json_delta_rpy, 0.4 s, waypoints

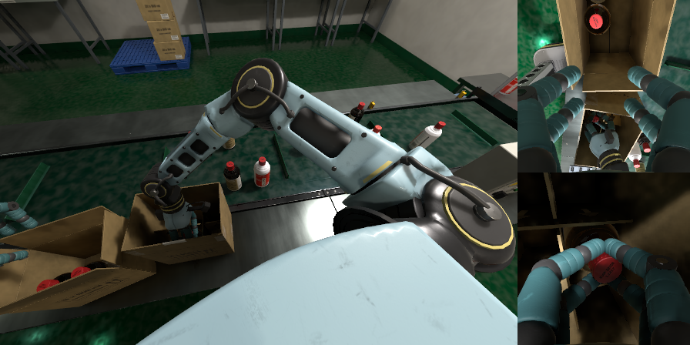R 346 86 924, -30 12 -95, -89 33 32, 0, tips 19 -6 130, 19 7 131, -19 9 130, -19 -9 130. L 407 331 1142, 0 0 -100, 99 -14 0, 44, tips 19 30 131, 19 -30 131, -19 -30 131, -19 30 131. Base. Head -30 56. Camera 115 -33 1483, 48 -28 -83, -50 -87 0

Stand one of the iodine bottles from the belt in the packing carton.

{"right": {"position": {"x": 0.3, "y": -0.3, "z": -0.7}, "grip": 0.30, "thumb": {"thumb_x": -0.6, "thumb_y": -16.8, "thumb_z": 1.3}, "index": {"index_x": 0.0, "index_y": 20.1, "index_z": -0.6}, "middle": {"middle_x": 0.0, "middle_y": 16.9, "middle_z": 0.9}, "ring": {"ring_x": 0.0, "ring_y": -15.0, "ring_z": 1.0}}, "left": {"position": {"x": 0.5, "y": 0.0, "z": -0.1}, "rotation": {"roll": 0.1, "pitch": 0.0, "yaw": 0.0}, "thumb": {"thumb_x": 0.0, "thumb_y": -0.4, "thumb_z": 0.3}, "index": {"index_x": 0.0, "index_y": -0.1, "index_z": 0.0}, "middle": {"middle_x": 0.0, "middle_y": -0.2, "middle_z": 0.0}, "ring": {"ring_x": 0.0, "ring_y": 0.3, "ring_z": 0.0}}, "base": {"forward": 0.0, "left": 0.2, "turn_left": 0.0}, "head": {"pan": 0.1, "tilt": 0.0}}
